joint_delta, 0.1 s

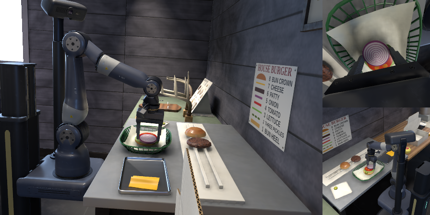R joints 2 8 102 8 73 84, 375 22 44, -4 14 -99, -100 -3 4, 75. Torso joints 349. Base. Camera 444 -1068 391, -2 98 -19, 100 3 6

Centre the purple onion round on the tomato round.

R500497496500507501496 B500500500
